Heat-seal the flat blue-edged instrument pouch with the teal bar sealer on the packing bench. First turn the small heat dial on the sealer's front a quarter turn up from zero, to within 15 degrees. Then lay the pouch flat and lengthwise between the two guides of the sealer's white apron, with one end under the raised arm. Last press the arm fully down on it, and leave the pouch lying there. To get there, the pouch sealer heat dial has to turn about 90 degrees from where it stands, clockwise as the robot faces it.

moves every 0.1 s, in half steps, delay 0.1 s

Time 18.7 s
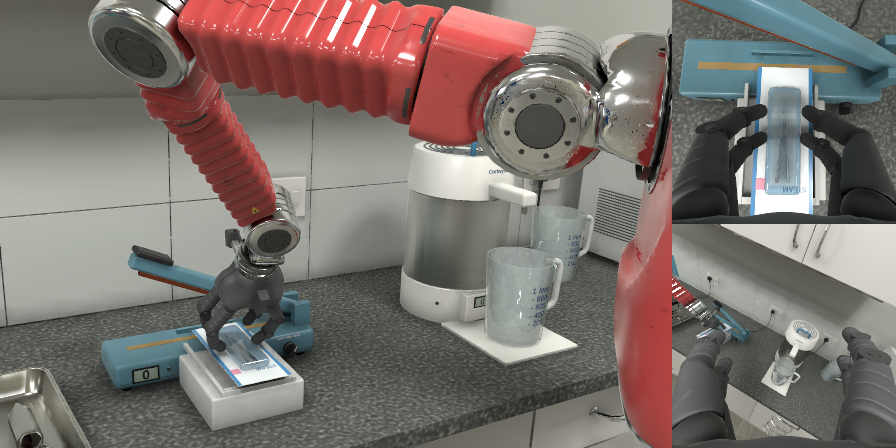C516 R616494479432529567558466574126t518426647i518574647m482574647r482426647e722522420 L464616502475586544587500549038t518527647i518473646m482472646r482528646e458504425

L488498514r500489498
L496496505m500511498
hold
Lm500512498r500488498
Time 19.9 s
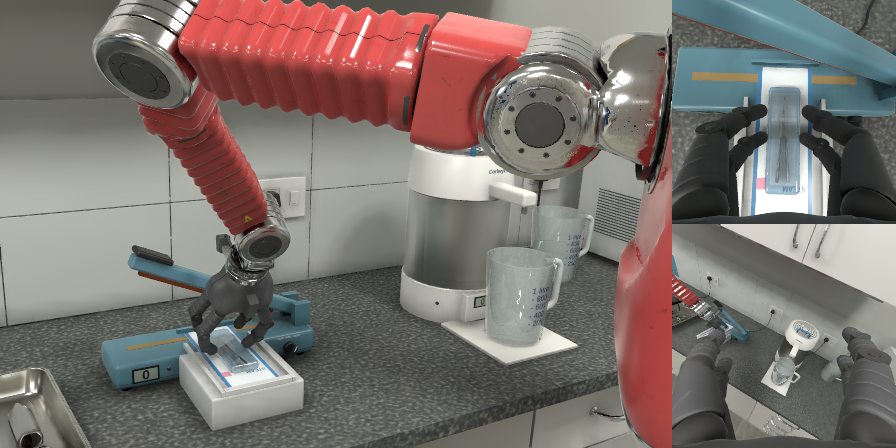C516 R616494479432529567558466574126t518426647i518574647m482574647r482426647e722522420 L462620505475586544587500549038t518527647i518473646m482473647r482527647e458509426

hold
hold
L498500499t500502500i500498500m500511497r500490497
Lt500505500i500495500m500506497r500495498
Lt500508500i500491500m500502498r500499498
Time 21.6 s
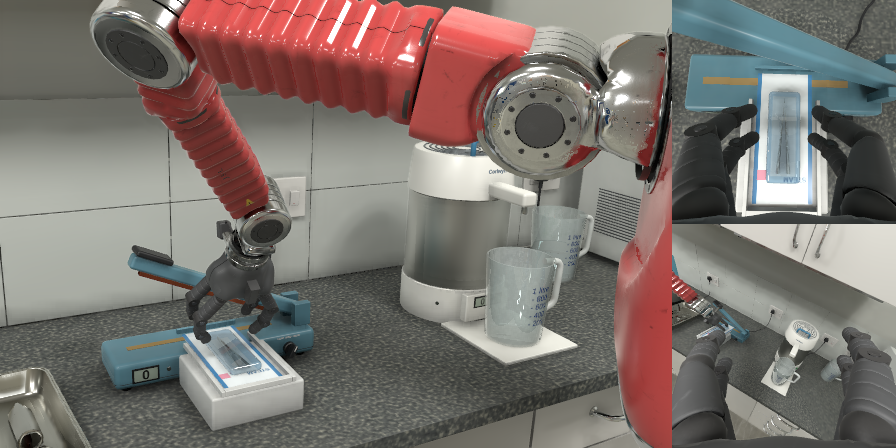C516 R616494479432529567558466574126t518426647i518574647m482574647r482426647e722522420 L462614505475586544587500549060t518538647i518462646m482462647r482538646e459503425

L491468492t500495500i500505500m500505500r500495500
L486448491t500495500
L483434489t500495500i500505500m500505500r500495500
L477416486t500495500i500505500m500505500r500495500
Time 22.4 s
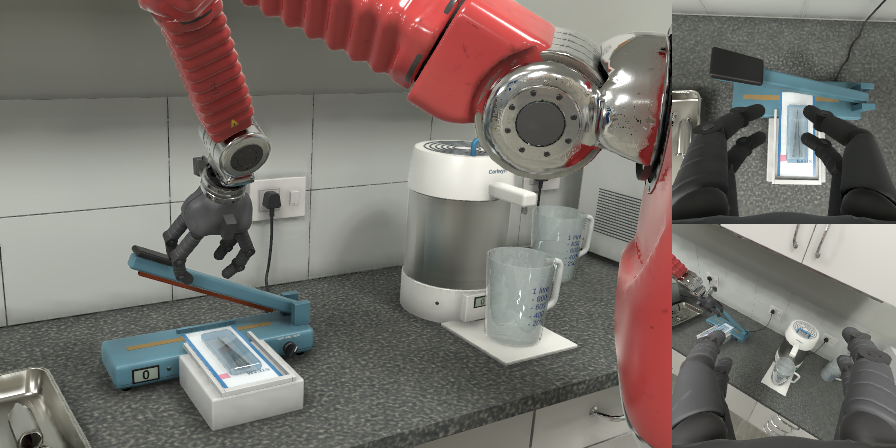C516 R616494478432529567558466574126t518426647i518574647m482574647r482426647e722522420 L452585501475586545587500549039t518527647i518472646m482473647r482528647e466475418

L453448531502500501500t500495500i500505500m500506500r500495500
L449466543504500501500t500495500i500505500m500506500r500495500
L448480550504500501500t500495500i500505500m500506500r500495500
L451496543t500495500i500505500m500506500r500495500
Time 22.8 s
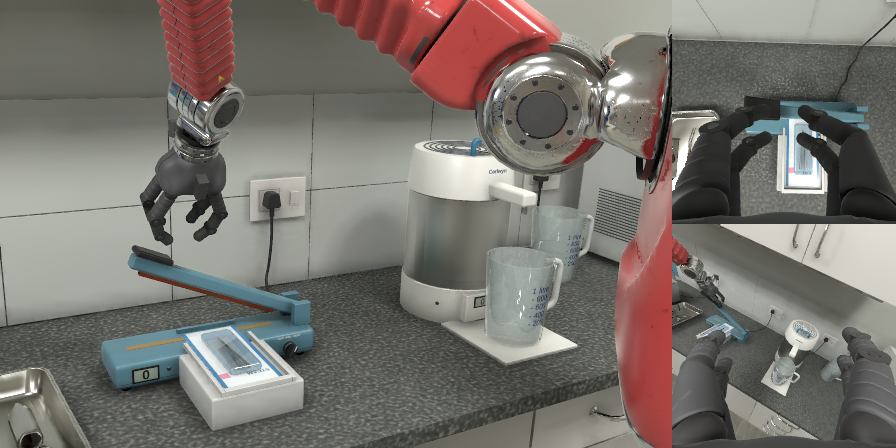C516 R616494479432529567558466574126t518426647i518574647m482574647r482426647e722522420 L442577510475585546588500548027t518521647i518478646m482479647r482522647e469473422

L459504531502500501500t500495500i500505500m500506500r500495500
L469514513t500495500i500505500m500506500r500495500
L474522497t500495500i500505500m500506500r500495500
L481530489t500495500i500505500m500506500r500495500
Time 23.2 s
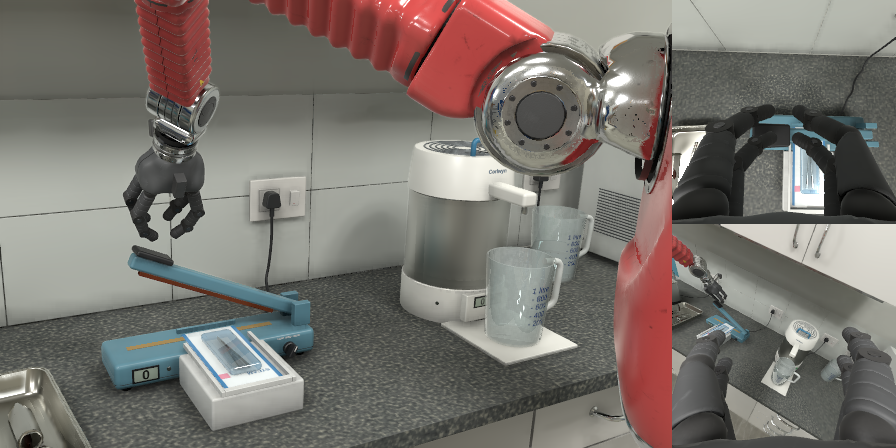C516 R616494479432529567558466574126t518426647i518574647m482574647r482426647e722522420 L435580514474585547588500548015t518515647i518483646m482486647r482517647e465480423

L480532486t500495500i500505500m500506500r500495500
L479542485t500495500i500505500m500506500r500495500
L477558484t500495500i500505500m500502501r500495500
L476576482t500495500i500505500m500499503r500495500
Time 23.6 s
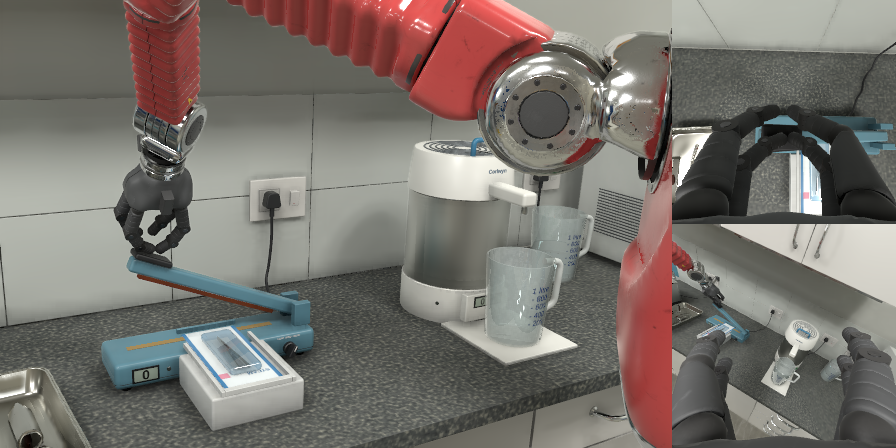C516 R616494478432529567558466574126t518426647i518574647m482574647r482426647e722522420 L431587512474584547588500548004t518509647i518489647m482499644r482512647e464484425

L476584482t500495500i500505500m500497503r500494500
L477586484i500505500r500494500
L480584486i500505500r500493500
L485578487t500498499i500503499m500498501r500497499
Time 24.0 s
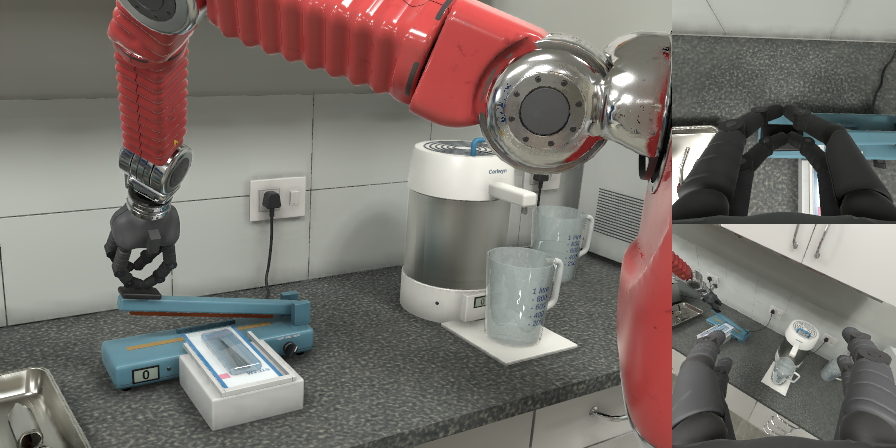C516 R616494478432529567558466574126t518426647i518574647m482574647r482426647e722522420 L427601510474584548588499548000t518506647i518492648m482497645r482510647e461494427

L486572488t500495498i500507497m500504499r500493497
L488564490m500504499
L492554491m500504499
L492542491t500495498
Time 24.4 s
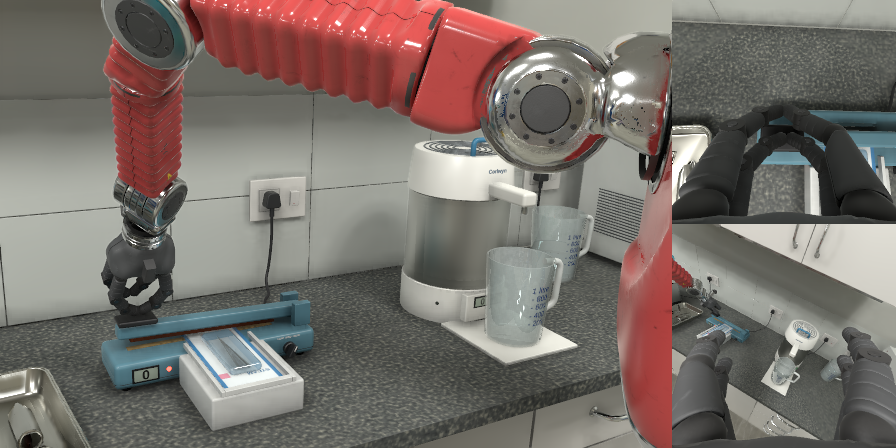C516 R616494478432529567558466574126t518426647i518574647m482574647r482426647e722522420 L426609509475584548588499548000t518505647i518493647m482497645r482510646e460501428

hold
Lt500496498i500506497m500503499r500493499
hold
Li500505497
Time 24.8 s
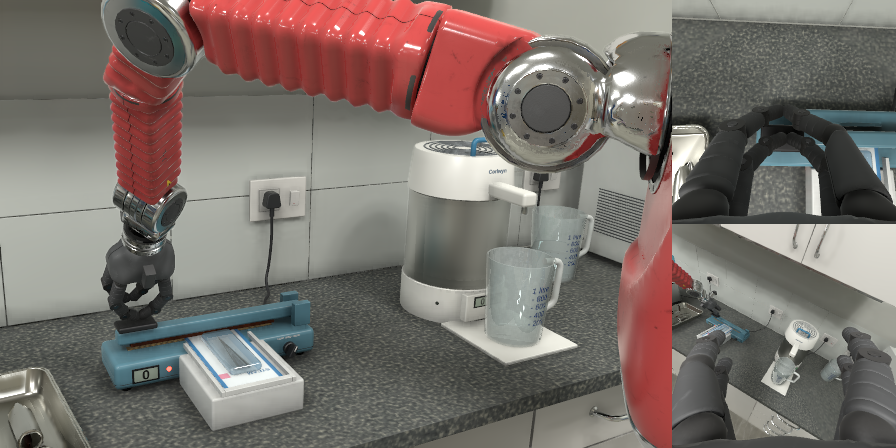C516 R616494478432529567558466574126t518426647i518574647m482574647r482426647e722522420 L426610509475584548587499548000t518505647i518493647m482497645r482510646e460501428

Lr500494499
L494528492t500497498
hold
hold
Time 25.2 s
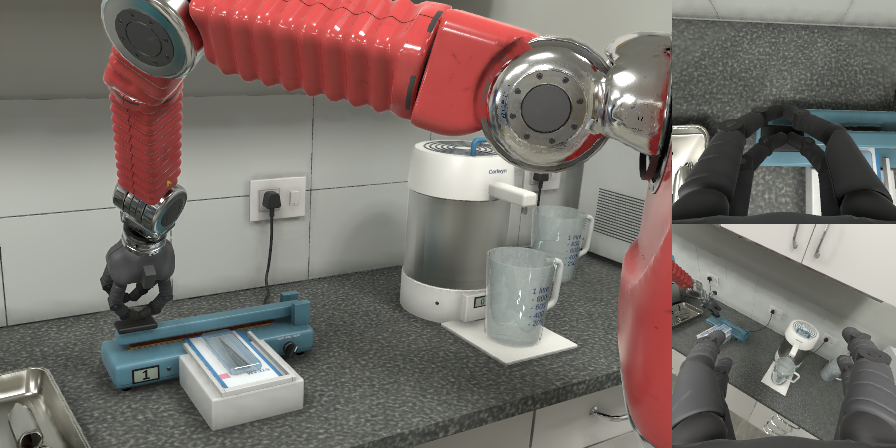C516 R616494478432529567558466574126t518426647i518574647m482574647r482426647e722522420 L426610509475584548587499548000t518505647i518493646m482497645r482510646e460502428

Li500505498
Lm500502499
hold
L495524491
L495514491t500497498i500504498
L496500492r500495499
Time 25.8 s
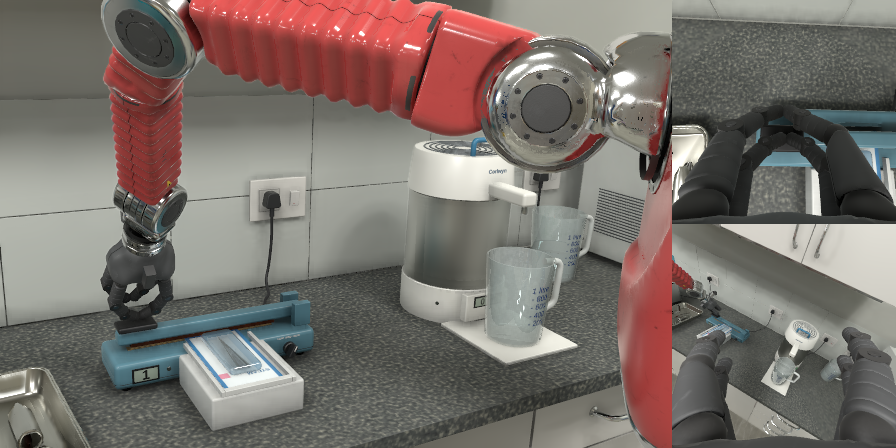C516 R616494478432529567558466574126t518426647i518574647m482574647r482426647e722522420 L426610509475584548588499548000t518505646i518493646m482497645r482510646e460501428

L498480493
L501464496
L508452499t500498499
L513444503
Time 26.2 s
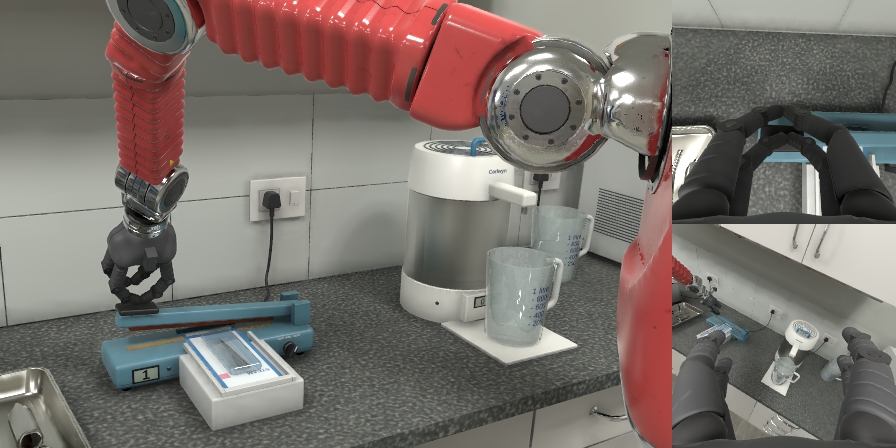C516 R616494478432529567558466574126t518426647i518574647m482574647r482426647e722522420 L427600510474584548588499548000t518505646i518493646m482498644r482511646e462492427

L518442507
L522442508
L522452508m500499501
L521462509
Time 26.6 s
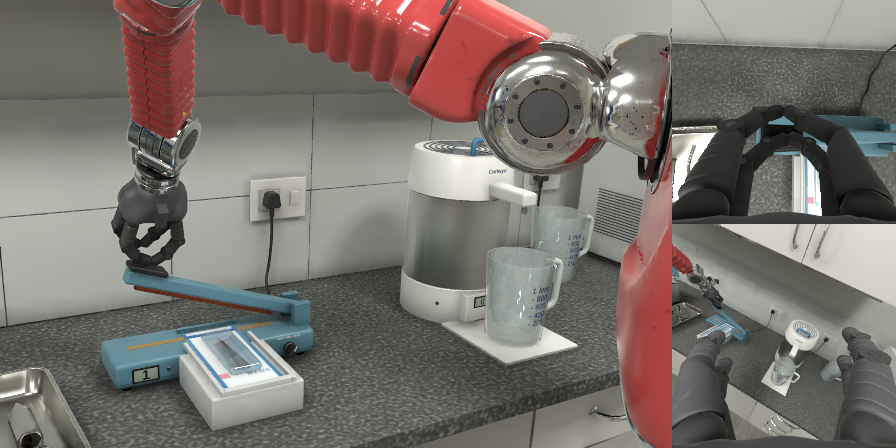C516 R616494478432529567558466574126t518426647i518574647m482574647r482426647e722522420 L431585512474584547588500548000t518506646i518493646m482501643r482512647e464482424

L519472508
L515468510r500495498
L510478503
Lm500502499
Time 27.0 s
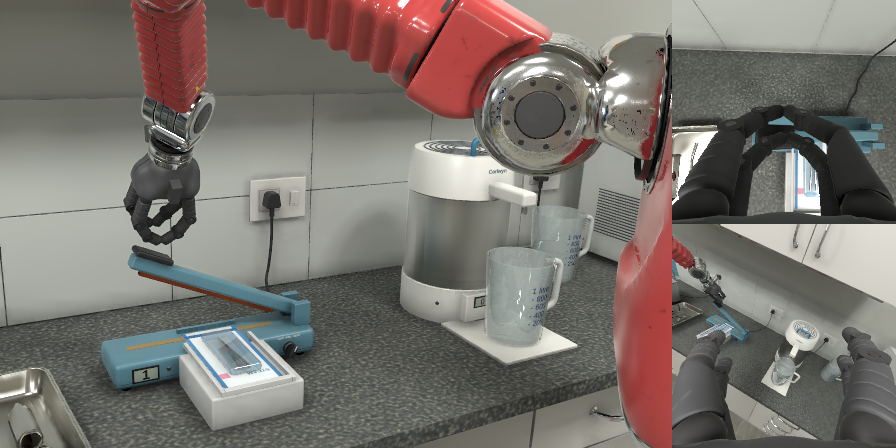C516 R616494479432529567558466574126t518426647i518574647m482574647r482426647e722522420 L435579514474585547587500548000t518506646i518493646m482496645r482509646e466479424

hold
hold
L501498498
L504496495t500498499i500503499m500502499
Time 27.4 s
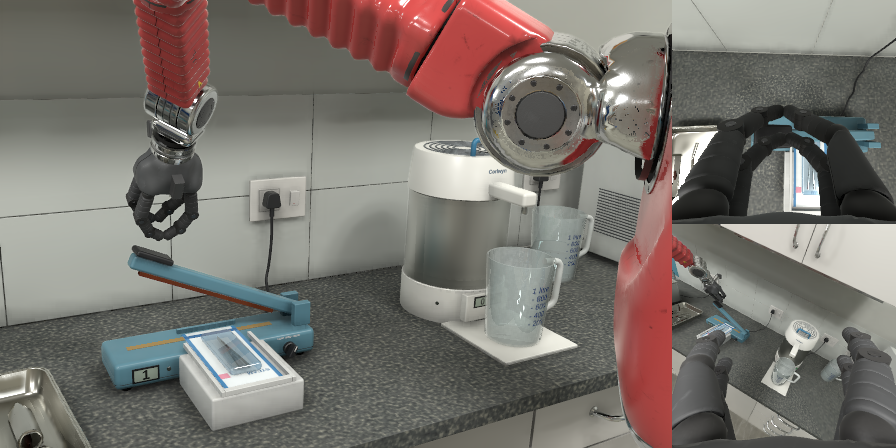C516 R616494479432529567558466574126t518426647i518574647m482574647r482426647e722522420 L435579514474585547588500548000t518506646i518493646m482496645r482509646e466479424

L510494488t500510502i500491502m500489502r500508501
L518494476t500531503i500469503m500466504r500530503e517468501
L532490459t500543501i500455501m500454502r500543501
L545486446498500499500i500461499m500459499r500538499
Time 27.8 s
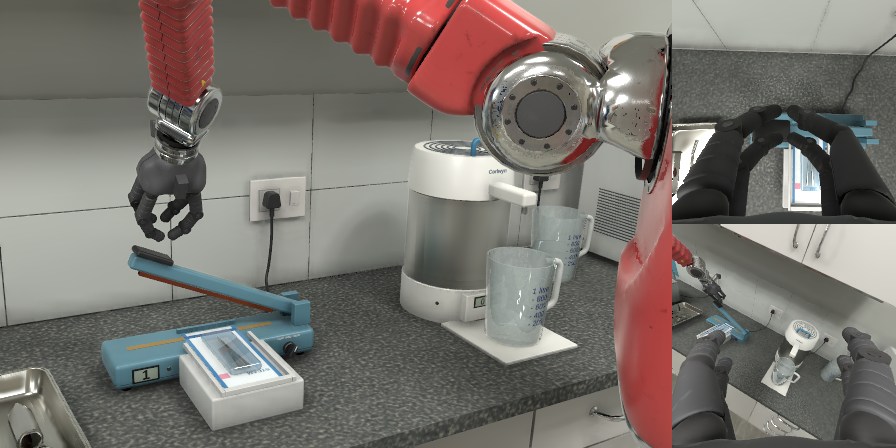C516 R616494479432529567558466574126t518426647i518574647m482574647r482426647e722522420 L438578511474584547588500548031t518524649i518477649m482479649r482524649e469472423

L558482434t500522497
L564482423497500497500m500489498r500509498
L565482419i500497499
L564482420m500499500
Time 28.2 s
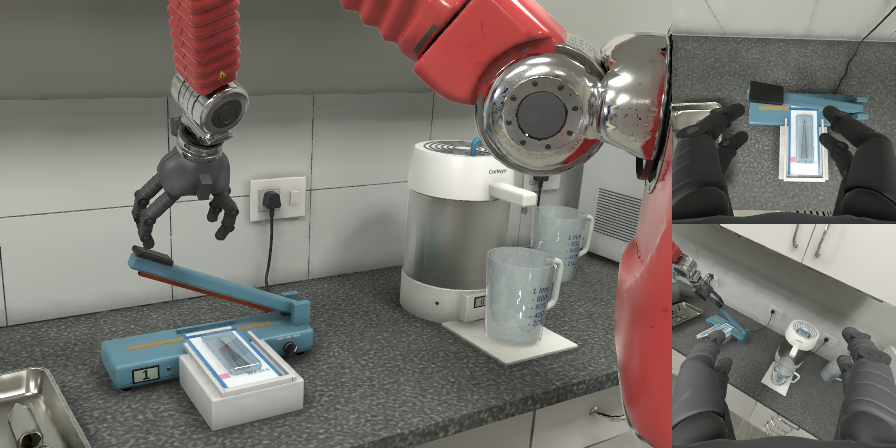C516 R616494479432529567558466574126t518426647i518574647m482574647r482426647e722522420 L450575496475585546588500548091t518553646i518447647m482447647r482554647e472463413

L556484432498500499500
L545486446496500499500t500499501i500501500m500501500r500499500
L535490461t500499500
L523492472
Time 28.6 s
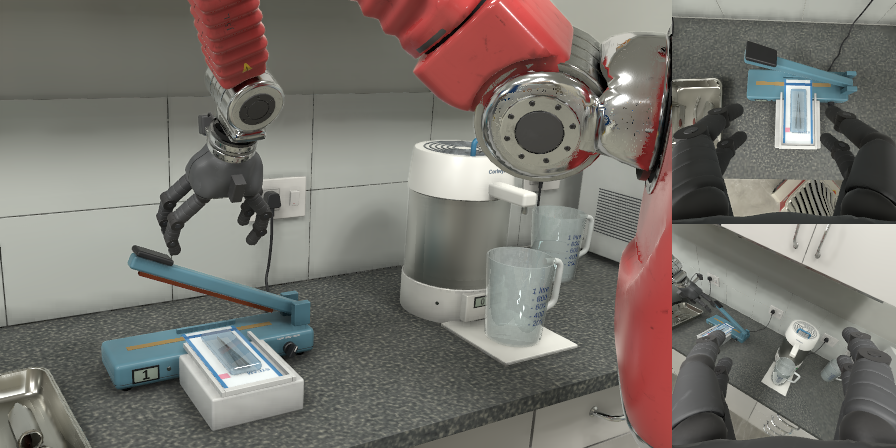C516 R616494478432529567558466574126t518426647i518574647m482574647r482426647e722522420 L461572483475586545588500548091t518554647i518446647m482446647r482554647e473460401

L513496485
hold
hold
L500498500
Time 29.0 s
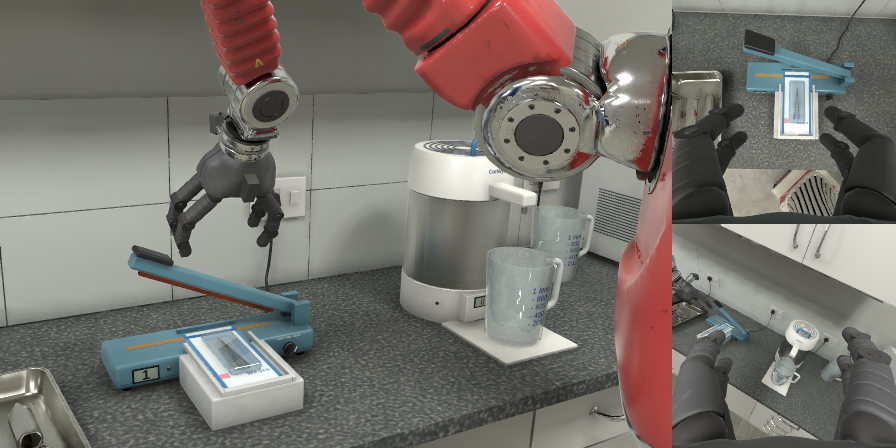C516 R616494478432529567558466574126t518426647i518574647m482574647r482426647e722522420 L464571480475586544587500548090t518553646i518447647m482447647r482553647e473459400

hold
hold
hold
hold
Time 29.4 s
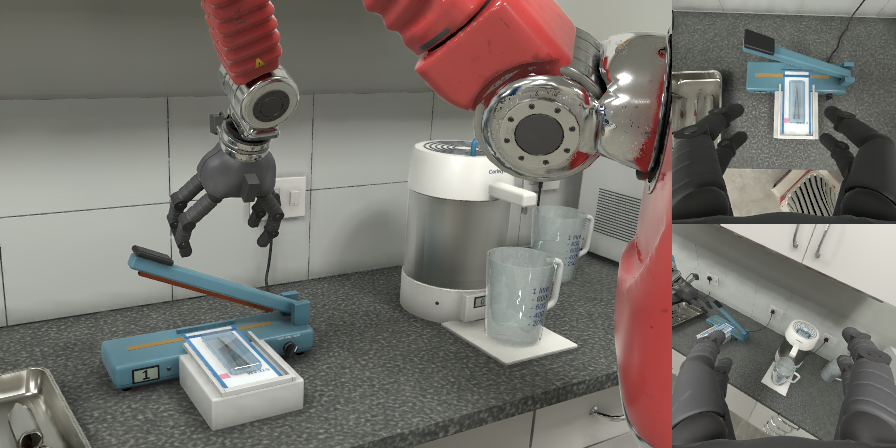C516 R616494478432529567558466574126t518426647i518574647m482574647r482426647e722522420 L464571480475586544588500548090t518553646i518447647m482447647r482553647e474459400

hold
hold
hold
hold
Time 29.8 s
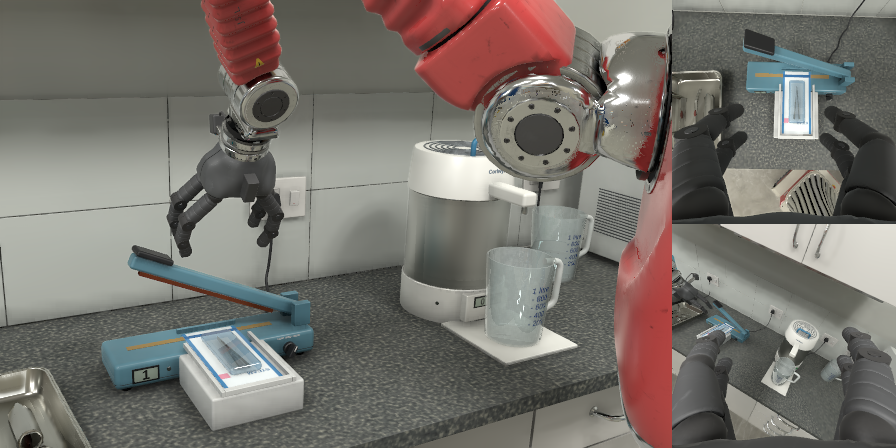C516 R616494479432529567558466574126t518426647i518574647m482574647r482426647e722522420 L464571480475586544588500548090t518553646i518447647m482447647r482553647e474459400

hold
hold
hold
hold
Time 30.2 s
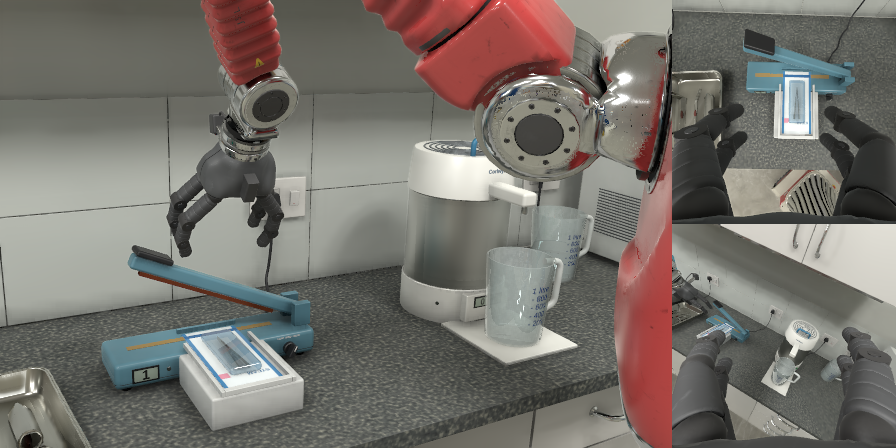C516 R616494479432529567558466574126t518426647i518574647m482574647r482426647e722522420 L464571480475586544588500548090t518553646i518447647m482447647r482553647e474459400

done
